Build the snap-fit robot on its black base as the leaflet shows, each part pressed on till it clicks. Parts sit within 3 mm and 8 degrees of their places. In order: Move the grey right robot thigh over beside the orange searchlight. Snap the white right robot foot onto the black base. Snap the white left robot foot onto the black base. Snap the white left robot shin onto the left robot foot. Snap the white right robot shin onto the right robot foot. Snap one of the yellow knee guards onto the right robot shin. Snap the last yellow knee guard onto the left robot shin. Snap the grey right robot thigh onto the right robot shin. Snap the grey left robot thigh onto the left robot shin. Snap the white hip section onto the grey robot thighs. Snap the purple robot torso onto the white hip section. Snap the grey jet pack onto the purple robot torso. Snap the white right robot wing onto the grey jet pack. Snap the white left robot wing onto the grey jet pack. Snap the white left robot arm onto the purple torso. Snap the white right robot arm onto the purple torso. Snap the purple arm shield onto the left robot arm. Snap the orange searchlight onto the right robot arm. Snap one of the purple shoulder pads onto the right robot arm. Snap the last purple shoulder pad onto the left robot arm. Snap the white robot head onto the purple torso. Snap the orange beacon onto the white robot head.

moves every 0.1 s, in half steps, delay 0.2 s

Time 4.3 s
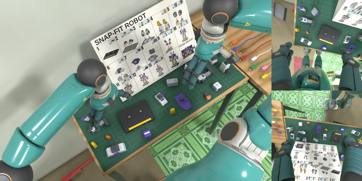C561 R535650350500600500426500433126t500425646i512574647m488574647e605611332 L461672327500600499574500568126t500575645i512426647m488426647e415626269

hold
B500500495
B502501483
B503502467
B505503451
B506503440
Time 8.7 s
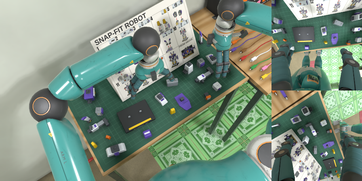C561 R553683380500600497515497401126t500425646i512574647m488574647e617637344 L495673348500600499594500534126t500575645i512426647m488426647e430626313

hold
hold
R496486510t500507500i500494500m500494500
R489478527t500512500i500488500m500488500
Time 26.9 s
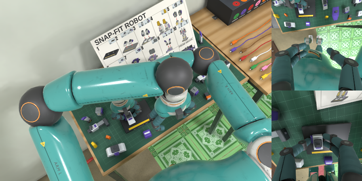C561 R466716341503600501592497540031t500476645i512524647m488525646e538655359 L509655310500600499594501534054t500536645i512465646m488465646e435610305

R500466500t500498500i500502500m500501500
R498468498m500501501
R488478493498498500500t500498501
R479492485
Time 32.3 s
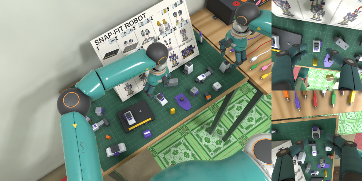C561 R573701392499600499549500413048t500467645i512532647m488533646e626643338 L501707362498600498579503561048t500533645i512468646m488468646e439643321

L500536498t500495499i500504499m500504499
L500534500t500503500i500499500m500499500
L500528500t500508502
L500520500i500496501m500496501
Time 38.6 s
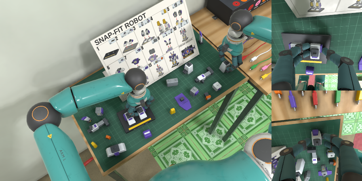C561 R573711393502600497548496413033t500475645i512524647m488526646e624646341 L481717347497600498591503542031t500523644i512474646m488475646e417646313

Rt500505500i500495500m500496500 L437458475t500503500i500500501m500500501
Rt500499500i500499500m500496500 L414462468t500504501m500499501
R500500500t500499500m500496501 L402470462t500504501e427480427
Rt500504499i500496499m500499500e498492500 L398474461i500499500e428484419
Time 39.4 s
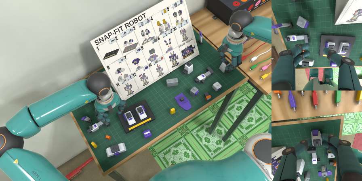C561 R573711393502600497549496413023t500480646i512520647m488521647e624645341 L453703336498600499591503542036t500527645i512474647m488474647e395638290

L461490486e482496465
L480494493
hold
hold
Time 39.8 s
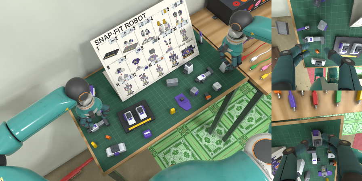C561 R573711393502600497549496413022t500481645i512520647m488521647e624645341 L440700331498600499591503542037t500528645i512473647m488474647e388637279

hold
R500470500
R496442498
R477424487
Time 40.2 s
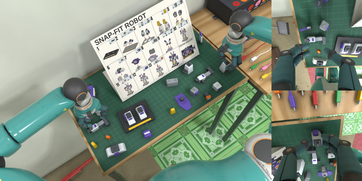C561 R573711393502600497549496413022t500481645i512520647m488521647e624645341 L439700331497600498591503542037t500528645i512473647m488474647e388637278

R453426474
R420446462500502500500
R398476449
R385490441500504500500e448496540
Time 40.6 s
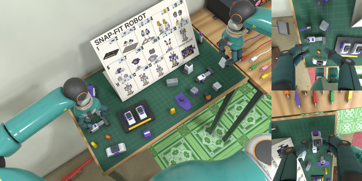C561 R568697390502600497548496413022t500481645i512520647m488521647e622642341 L439700331497600498591503542037t500528645i512473647m488474647e388637278

R385494441500504500500e438494543
R383496441500504500500e428496545
R385500441498504500500e416498546
R385500443e410498542
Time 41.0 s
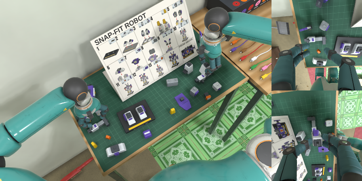C561 R544693379502600498546497411022t500481645i512520647m488521647e612641349 L439700331497600498591503542037t500528645i512473647m488474647e388637278

R385500443500504500500e406496536
R385502443500504500500e397496531
R383502441500504502500e393494523
R385502441
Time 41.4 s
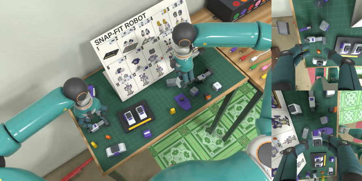C561 R519693366503600497544496410022t500481645i512520647m488521647e592641359 L439700331497600498591503542037t500528645i512473647m488474647e388637278

R387504443500502500500
R396508449500502500500
R410512456
R441520471500502502500
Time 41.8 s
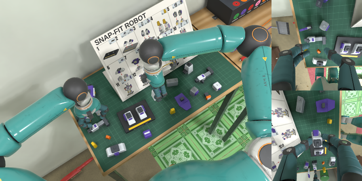C561 R494693353503600498542497409022t500481645i512520647m488521647e567640362 L439700331497600498591503542037t500528645i512473647m488474647e388637278

R469528483
R488522495
hold
hold
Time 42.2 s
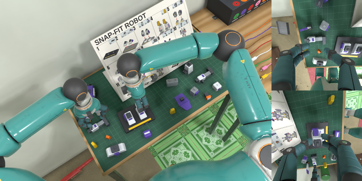C561 R480698346502600498541497409022t500481645i512520647m488521647e553642361 L439700331497600498591503542037t500528645i512473647m488474647e388637278

hold
R500500500
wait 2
R500508500498500498500
R500516500
R500520502
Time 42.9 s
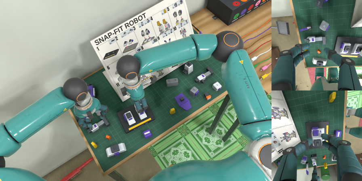C561 R479699346502600498541497409022t500481645i512520647m488521647e552642361 L439700331497600498591503542037t500528645i512473647m488474647e388637278

R500518500t500509497m500492497
hold
hold
R500510500t500512496i500489497m500491497
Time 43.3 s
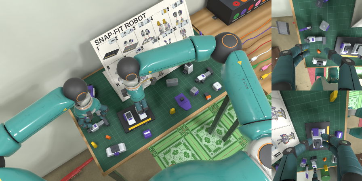C561 R479702346503600497541496409022t500481645i512520647m488521646e552644362 L439700331497600498591503542037t500528645i512473647m488474647e388637278

R500518500t500519492i500484494m500486494
R500520500t500521491i500482494m500484494
R502524500t500521491i500482493
R502524500t500522490
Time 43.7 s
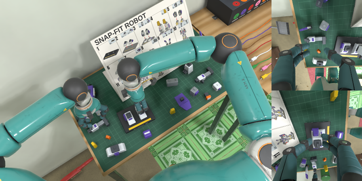C561 R479703346502600497541496409021t500482645i512519647m488520646e552645362 L439700331497600498591503542037t500528645i512473647m488474647e388637278

R502524500
hold
R502524500
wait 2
R502526500498500496500
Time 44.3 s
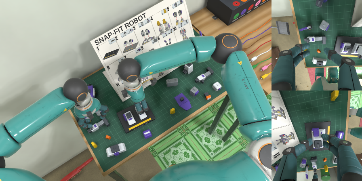C561 R479703346502600497541497409020t500483644i512520646m488521645e552645362 L439700331497600498591503542037t500528645i512473647m488474647e388637278

R502528500
hold
R502528498t500520491m500484495
hold
hold
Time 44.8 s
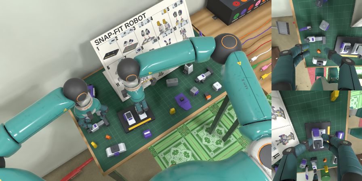C561 R479704346503600497541496409020t500483644i512520646m488521645e552645362 L439700331497600498591503542037t500528645i512473647m488474647e388637278

R500514500t500510496i500491497m500492498
R500502500t500500501i500500501m500500501
R500500500t500499500i500501500m500501500
Rt500498500i500502500m500502500
Rt500497499i500503499m500503499
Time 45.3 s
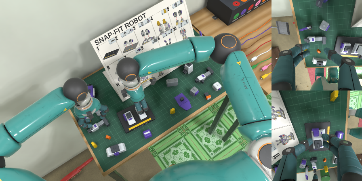C561 R479703346504600496541495409023t500481645i512521647m488522646e551645362 L439700331497600498591503542037t500528645i512473647m488474647e388637278

R500498500t500490500i500508500m500509500
R500478500t500485501i500511500m500511501
R504460504500504500500t500489501i500508500m500507501
R527454523500518500500i500505500
R552460546500534500500
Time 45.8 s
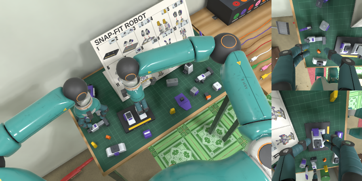C561 R479702346504600496541495409038t500473644i512528646m488529646e552644362 L439700331497600498591503542037t500528645i512473647m488474647e388637278

R575474565502550500500e580480504
R585490572502558500500e592488502
R590498576500564500500e596496498
R590502576500568500500e592496492
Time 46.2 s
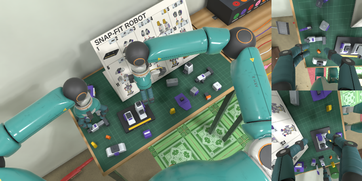C561 R489693355503600496518496402048t500467645i512532646m488532646e563639362 L439700331497600498591503542037t500528645i512473647m488474647e388637278

R588502576500570500500
R588502576500568500500
R590504578500566500500 L500502500
R590504578500562500500
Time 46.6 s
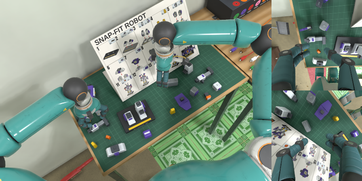C561 R509693372500600496469496405048t500467645i512532646m488532646e583639361 L439700331497600498591503542037t500528645i512473647m488474647e388637278

R583512572500552500500
R571518561500540500500
R546530540500524500500
R521536519
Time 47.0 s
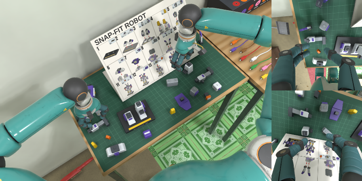C561 R528694388498600496430496429048t500467645i512532646m488532646e597640357 L439700331497600498591503542037t500528645i512473647m488474647e388637278

R506524506502502498500
R500508500
hold
hold
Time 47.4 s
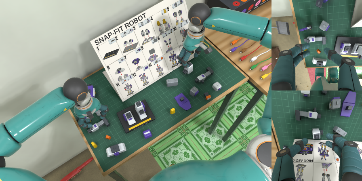C561 R534700394498600496422496437048t500467645i512532646m488532646e600643356 L439700331497600498591503542037t500528645i512473647m488474647e388637278

hold
R500518500t500504500i500496500m500495500
R498536500502498500500
R498542500t500504500i500496500
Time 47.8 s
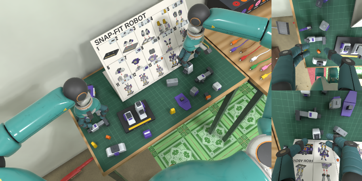C561 R534701394498600497422496437048t500467645i512532646m488532646e600643356 L439700331497600498591503542037t500528645i512473647m488474647e388637278

R500538500t500504500i500496500m500495500
R502530500t500504500i500496500m500495500
R500518500t500504500i500496500
R500508500t500504500i500496500m500496500
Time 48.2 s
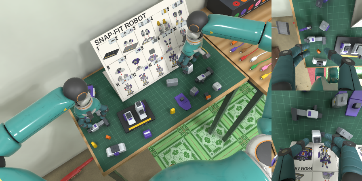C561 R534709394498600498423497436039t500471645i512528646m488527646e600646357 L439700331497600498591503542037t500528645i512473647m488474647e388637278

Rt500504500i500496500m500496500
Rt500504500i500496500m500496500
R500500500t500504500i500496500m500496500
Rt500504500i500496500m500496500
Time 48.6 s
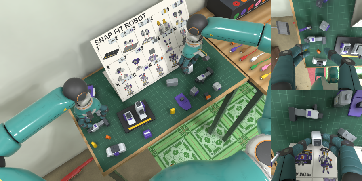C561 R534711394498600498423497436029t500476645i512524646m488522646e600647357 L439700331497600498591503542037t500528645i512473647m488474647e388637278

Rt500499500i500496500m500501500
Ri500496500m500501500
Rt500502500i500499500m500498500
R500496500t500507498i500498499m500494499
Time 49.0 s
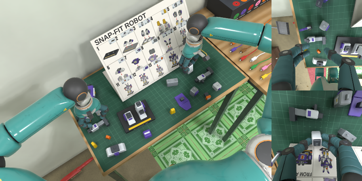C561 R534711394498600498423497436024t500479645i512520646m488520647e600647357 L439700331497600498591503542037t500528645i512473647m488474647e388637278

R498474498i500499499m500495499e496482498
R492452492
R465444472502496500500i500497499
R436450451500488498500t500506498i500496499m500495498
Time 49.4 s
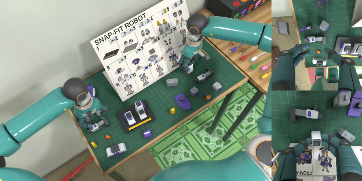C561 R534709394498600498423497436023t500479645i512520646m488519647e600645357 L439700331497600498591503542037t500528645i512473647m488474647e388637278

R417460438500476498500
R411466432500462500500m500494498
R411468432500452500500t500507498i500496499
R413468434500448500500
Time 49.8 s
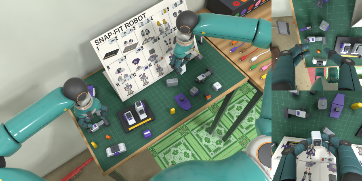C561 R522698384499600498429498429022t500480645i512519646m488519646e593641358 L439700331497600498591503542037t500528645i512473647m488474647e388637278

R413466436500446500500i500495499e424480507
R413464436500444502500e418478504
R415462436500442502500t500507498e418482500
R417462436500442500500m500494498e418480494
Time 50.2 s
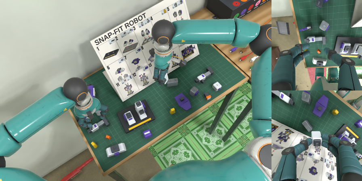C561 R503691370500600498461498408022t500480645i512519646m488519646e578638361 L439700331497600498591503542037t500528645i512473647m488474647e388637278

R415464436500444500500t500508498i500495498
R415472434500446502500m500493498
R419498432498448502500i500494498
R429526435498452500500
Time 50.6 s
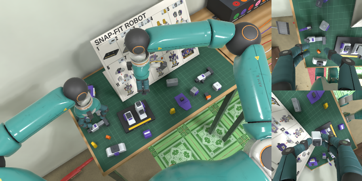C561 R484683356500600498503498400022t500480645i512519646m488519646e559633360 L439700331497600498591503542037t500528645i512473647m488474647e388637278

R452554450500460500500t500509497
R475570469500470502500
R489566484500482502500m500492498
R498550494500492500500
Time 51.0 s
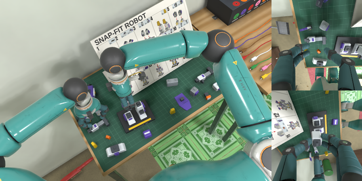C561 R469687342501600498538497407022t500480645i512519646m488519646e543636357 L439700331497600498591503542037t500528645i512473647m488474647e388637278

R500526498
R500508500
hold
hold
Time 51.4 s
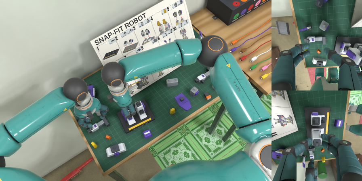C561 R468698340501600498546497411021t500480645i512519646m488519647e541642358 L439700331497600498591503542037t500528645i512473647m488474647e388637278

hold
R500508502500498502500
R498516502500496502500
R498516502
R500514500
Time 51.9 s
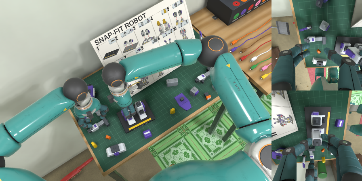C561 R468699340500600498547498412021t500480645i512519646m488519647e541642358 L439700331497600498591503542037t500528645i512473647m488474647e388637278

R500512500
R500510500
R500506500
hold
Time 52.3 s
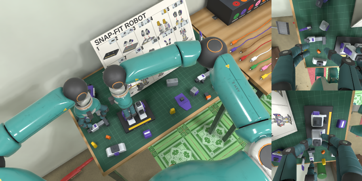C561 R468702340500600498547498412021t500480645i512519646m488519647e541644359 L439700331497600498591503542037t500528645i512473647m488474647e388637278

hold
R500512500t500515495i500490497m500488496
R500520500t500521491i500485495m500483494
R500524500i500484495
R500526500m500482494
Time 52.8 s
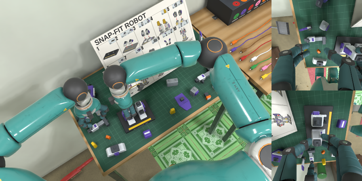C561 R468703340500600498547498412021t500481645i512519646m488519646e541645359 L439700331497600498591503542037t500528645i512473647m488474647e388637278

R502526500t500520491i500484495
R502528500
hold
hold
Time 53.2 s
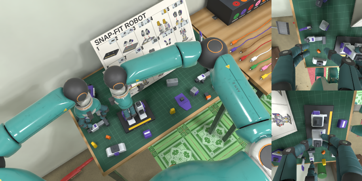C561 R467703340499600498547499412019t500482644i512518646m488518646e541645359 L439700331497600498591503542037t500528645i512473647m488474647e388637278

R502528500498500496500
R502530500
R502530502498500496500
hold
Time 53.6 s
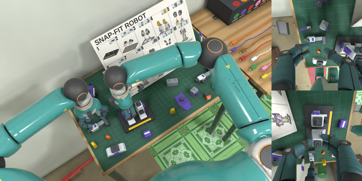C561 R467703340500600498548498412019t500482644i512518646m488519646e541645359 L439700331497600498591503542037t500528645i512473647m488474647e388637278

R502530500
hold
hold
Rt500518493i500485495m500483494
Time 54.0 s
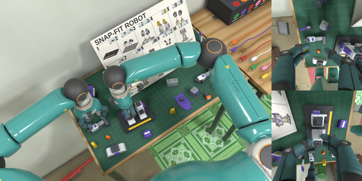C561 R467703340500600497548498412019t500482643i512519646m488519646e541645359 L439700331497600498591503542037t500528645i512473647m488474647e388637278

R500532498500500496500
hold
hold
R500518500t500514495i500489497m500487496 Lt500496500i500504500m500504500
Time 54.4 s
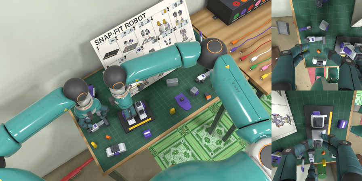C561 R468704341501600498547498412019t500482643i512519646m488519646e541645359 L439700331497600498591503542037t500528645i512473647m488474647e388637278

R500506500t500505499i500496499m500495499 Li500505500m500505500
R500504500t500499500i500501500m500501500 Lt500496500m500504500
R500504500t500498500i500502500m500502500 Li500502500
Rt500498500i500502500m500502500 Lt500494499i500504499m500504499
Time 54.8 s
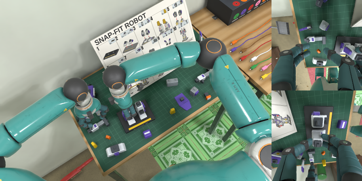C561 R468703341502600497547497412020t500482644i512519646m488519646e540645359 L439700331497600498591503542032t500525645i512476647m488476647e388637278

R500500500 Lt500499500i500501500m500501500
R500482498t500499500 Lt500496499i500504499m500504499
R500458496 Lt500502501i500499501m500499501
R505430486 Lm500499500
